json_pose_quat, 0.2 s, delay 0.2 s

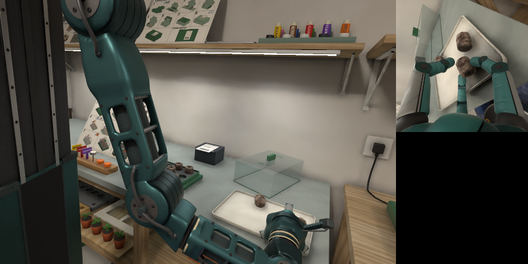R 492 170 37, 28 84 -47, -15 -44 -88, 37, tips 0 -26 153, 24 14 153, -24 14 153. Base. Camera 289 -395 421, -9 97 -24, 99 12 7
{"arm": {"position": [0.492, 0.170, 0.037], "rotation": [0.509, -0.845, 0.139, -0.084], "gripper": 0.037, "thumb": [0.000, -0.026, 0.153], "index": [0.024, 0.014, 0.153], "middle": [-0.024, 0.014, 0.153]}, "base": [0.000, 0.000, 0.000]}

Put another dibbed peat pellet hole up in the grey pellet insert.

{"arm": {"position": [0.455, 0.216, 0.063], "rotation": [0.432, -0.892, 0.122, -0.059], "gripper": 0.022, "thumb": [0.000, -0.025, 0.152], "index": [0.020, 0.012, 0.152], "middle": [-0.020, 0.012, 0.152]}}
